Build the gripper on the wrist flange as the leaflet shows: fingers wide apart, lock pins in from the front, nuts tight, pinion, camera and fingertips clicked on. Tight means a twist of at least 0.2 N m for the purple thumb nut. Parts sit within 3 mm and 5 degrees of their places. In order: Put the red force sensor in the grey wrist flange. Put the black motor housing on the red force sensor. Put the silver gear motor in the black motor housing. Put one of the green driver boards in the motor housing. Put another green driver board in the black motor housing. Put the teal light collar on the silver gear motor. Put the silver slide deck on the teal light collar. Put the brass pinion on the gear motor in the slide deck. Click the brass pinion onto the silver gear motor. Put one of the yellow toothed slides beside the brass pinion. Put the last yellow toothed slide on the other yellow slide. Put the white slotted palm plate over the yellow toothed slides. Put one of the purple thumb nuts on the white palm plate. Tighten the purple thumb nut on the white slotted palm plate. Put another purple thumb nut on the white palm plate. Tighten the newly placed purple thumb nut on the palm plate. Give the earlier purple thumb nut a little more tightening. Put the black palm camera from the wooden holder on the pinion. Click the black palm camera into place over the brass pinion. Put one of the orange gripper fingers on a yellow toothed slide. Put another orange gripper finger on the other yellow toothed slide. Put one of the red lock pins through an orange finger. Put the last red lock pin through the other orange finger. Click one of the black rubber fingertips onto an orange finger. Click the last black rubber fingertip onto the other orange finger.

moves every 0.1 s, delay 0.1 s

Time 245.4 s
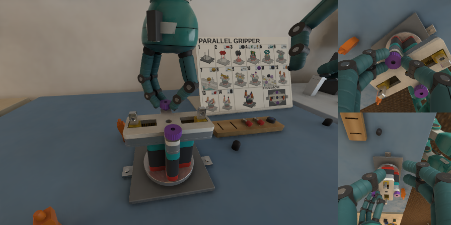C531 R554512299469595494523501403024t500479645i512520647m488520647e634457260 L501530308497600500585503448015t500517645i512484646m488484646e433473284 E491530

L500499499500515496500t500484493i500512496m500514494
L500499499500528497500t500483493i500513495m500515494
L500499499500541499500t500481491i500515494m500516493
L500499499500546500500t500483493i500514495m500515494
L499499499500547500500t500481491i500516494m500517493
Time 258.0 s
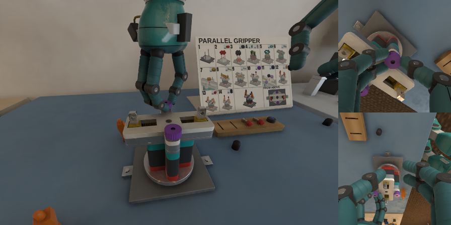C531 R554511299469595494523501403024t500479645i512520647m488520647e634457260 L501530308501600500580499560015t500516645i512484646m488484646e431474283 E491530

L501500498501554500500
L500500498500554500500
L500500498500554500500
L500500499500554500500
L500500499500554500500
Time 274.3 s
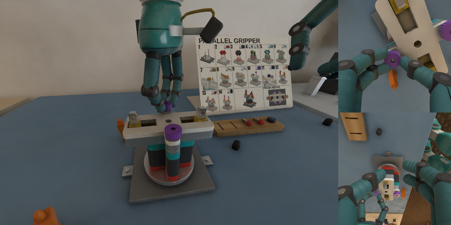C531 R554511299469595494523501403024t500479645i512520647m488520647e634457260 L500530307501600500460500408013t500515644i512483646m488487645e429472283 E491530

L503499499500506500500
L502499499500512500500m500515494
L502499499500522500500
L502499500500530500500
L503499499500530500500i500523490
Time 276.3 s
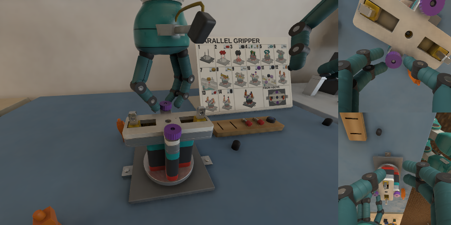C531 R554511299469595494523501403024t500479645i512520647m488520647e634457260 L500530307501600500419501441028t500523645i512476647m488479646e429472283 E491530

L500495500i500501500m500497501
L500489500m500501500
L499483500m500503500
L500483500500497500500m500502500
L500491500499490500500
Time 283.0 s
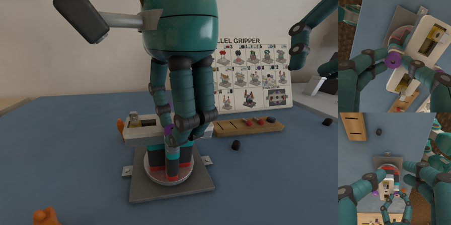C531 R554511299469595494523501403024t500479645i512520647m488520647e634457260 L503530287500600500452500588019t500518645i512482647m488482647e429471283 E491530

Lt500476489i500520492m500520492
Lt500475487i500522490m500521491
L500500500500501500500m500521491
L500500500500507500500t500477488i500521491
L500500500500515500500
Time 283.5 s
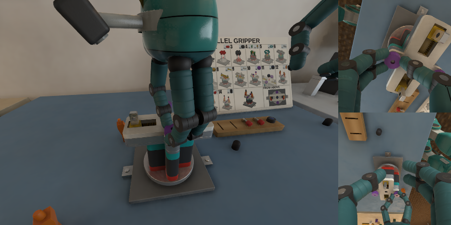C531 R554511299469595494523501403024t500479645i512520647m488520647e634457260 L503530287501600500453500588014t500515644i512484646m488484646e429471283 E491530

L501499500500529500500m500520492
L501499500500542500500
L501500500500548500500
L501500500500550500500
L501499500500550500500
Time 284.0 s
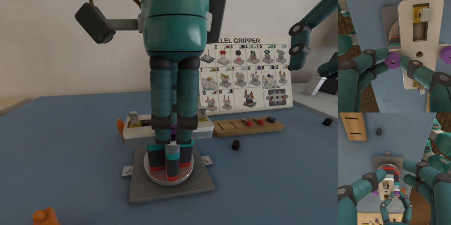C531 R554511299469595494523501403024t500479645i512520647m488520647e634457260 L504530287501600500519500598014t500515644i512484646m488484646e429471283 E491530

L501499499501549500500
L501500499501549500500t500478489i500520492m500519492
L501500499500550501500
L500499499500550501500
L500499499500550500500
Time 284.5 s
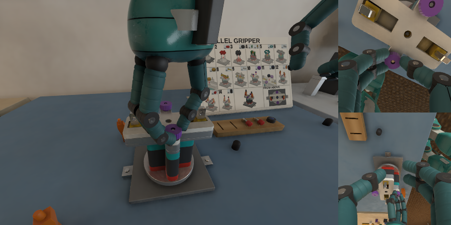C531 R554511299469595494523501403024t500479645i512520647m488520647e634457260 L504530287500600500590500543014t500515645i512484646m488484646e430470283 E491530

L500500498500550500500i500519492m500518492
L500500498500550500500i500518492
L499499498500550500500
L499499498500550500500
L499500499500550500500
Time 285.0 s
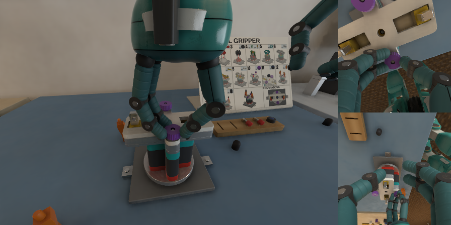C531 R554511299469595494523501403024t500479645i512520647m488520647e634457260 L504530287501600500589499454013t500515645i512485646m488484646e429470283 E491530

L498500499500548500500
L498499499500541500500
L499499500500533500500
L501499501500519500500i500521491m500514494
hold
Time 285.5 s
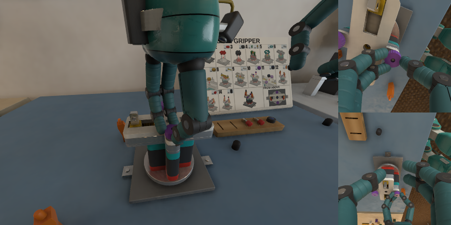C531 R554511299470595494523501403024t500479645i512520647m488520647e634457260 L503530286500600500535500406013t500515645i512482647m488488645e429470283 E491530

Li500523490m500511495
hold
Lt500483493i500518494m500508497
Lt500494498i500506498m500503499
Lt500501500i500499500m500499500
Lt500502500i500498500m500498500
Lt500503500i500497500m500497500
Lt500503500i500496500m500496500
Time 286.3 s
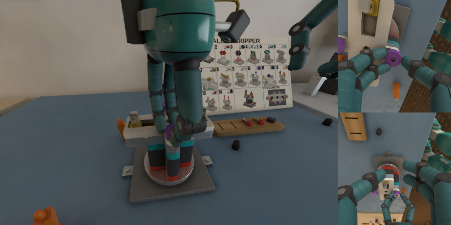C531 R554511299470595494523501403024t500479645i512520647m488520647e634457260 L503530286500600500532500405019t500519645i512480647m488485646e429470283 E491530

Lt500505500m500493500
Lm500492500
Li500500499m500492500
Lm500497500
hold
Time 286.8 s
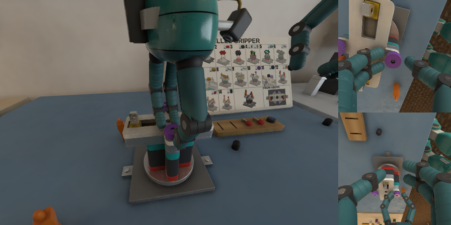C531 R554511299469595494523501403024t500479645i512520647m488520647e634457260 L504530286501600500533500405030t500524645i512477646m488476646e429470283 E491530

L500497500
L500492500
L499485500
L499481500500499500500
L500486500500494500500
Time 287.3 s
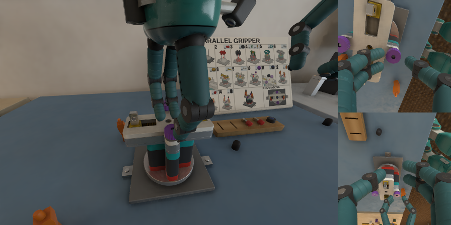C531 R554511299469595494523501403024t500479645i512520647m488520647e634457260 L504524286501600500533500406029t500524645i512477646m488476646e429467283 E491530

L500495500500486500500
L500500500500472500500
L500500500500461500500
L500500500500462500500
L500500500500470500500
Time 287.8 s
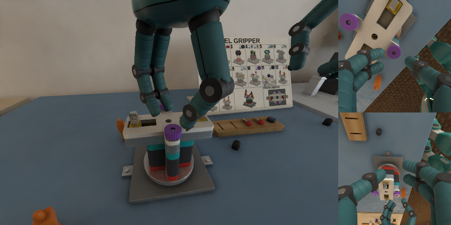C531 R554511299469595494523501403024t500479645i512520647m488520647e634457260 L504523286500600500576500435029t500524645i512477646m488476646e429466283 E491530

L500500500500483500500
hold
hold
R506506507501497498500t500495500i500505500m500505500 L497498500500496499500t500501500i500499500
R513513516503494497500t500492500i500508500m500508500 L492495499500492498500
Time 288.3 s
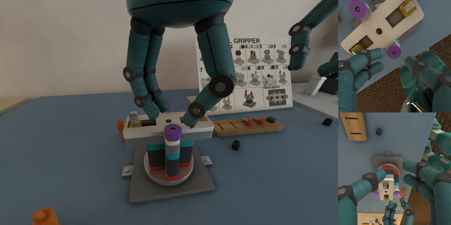C531 R555512300471595494525502403026t500478645i512520647m488521647e634457260 L503523286501600500586499449030t500524645i512477646m488476646e428466283 E491530

R519520524504490496500 L487492499500488498500
R524524529504488494500i500505500 L485490498500485498500
R526526530504487493500 L483491498500484498500
R527526531505486493500 L483491498500484498500
R527526531505486493500 L483491498499484498500
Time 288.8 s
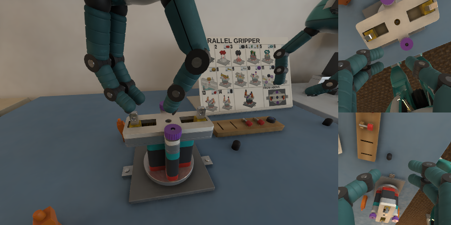C531 R568525315481598495546505412040t500471645i512528647m488528647e633464265 L495518285505600501596496474031t500524645i512476646m488476646e418463280 E491530

R526526531504486493500 L482492498499484498500
R526525531503486492500 L481494498499484497500
R526525531503487492500 L481494498499484497500
R523523529503488493500e491510512 L481494498499483498500e479493488
R521521525502489494500 L482494498499483498500
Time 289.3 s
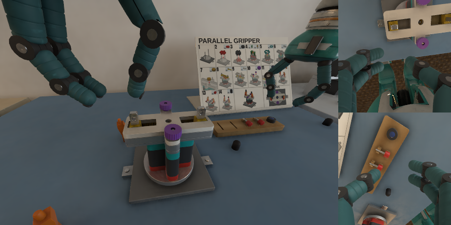C531 R581538330493600497566502425040t500471645i512528647m488528647e629471270 L486514284509600502600491502031t500524645i512476646m488476646e408462275 E491530

R516516520502491495500 L482495498498484497500
R512512514502494496500 L481496498498484497500
R506505508501497498500 L480497497498484498500
L481497498498484498500
R500500500 L481498498498484497500
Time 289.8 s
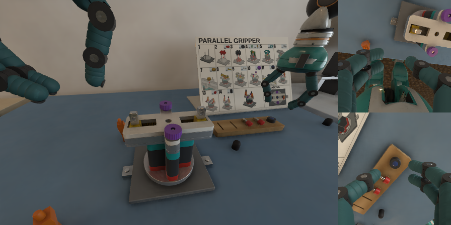C531 R588544338500600498575499434040t500471645i512528647m488528647e626475275 L475512283514599502592487536031t500524645i512476646m488476646e395460265 E491530

L480498498498484497500
L480499498498484498500
L481500498498484498500
L481499498498484497500
L480499498497484497500
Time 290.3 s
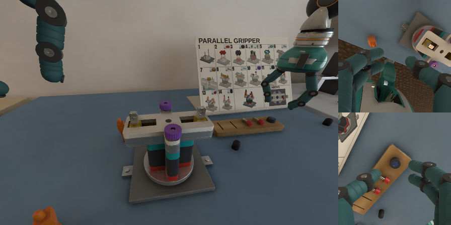C531 R588544338500600499575499434040t500471645i512528647m488528647e626475275 L464511282518598503576484562031t500524645i512476646m488476646e384460254 E491530

L480500497497484497500
L481501498497484497500
L481500498497484498500
L480500498497484498500
L480500498497485497500
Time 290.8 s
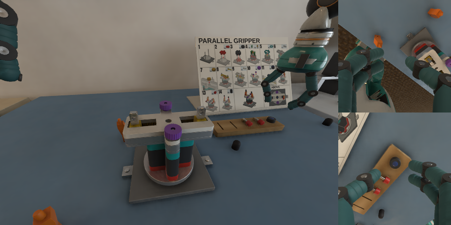C531 R588544338500600499575499434040t500471645i512528647m488528647e626475275 L454511281522598504553485583031t500524645i512476646m488476646e376458242 E491530

L481500498497485497500
L481500498496484497500e491494477
L481500498496484497500e492492476
L480501498496484497500
L480501498496484497500
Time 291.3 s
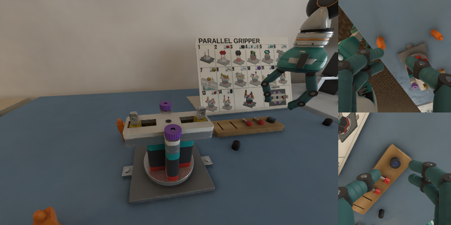C531 R588544338500600499575499433040t500471645i512528647m488528647e626475275 L443511280527596504525489596031t500524645i512476646m488476646e371456229 E491530

L480500498496485497500
L481499498496485497500
L482500498496486498500
L484500498496487498500
L488500498497490498500
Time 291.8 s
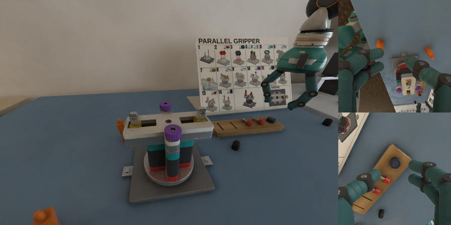C531 R588545338500600499575499434040t500471645i512528647m488528647e626475275 L433512279530595505497496600031t500524645i512476646m488476646e369453218 E491530

L491500499498493499500
hold
L499500500500499500500
hold
hold
R499508499
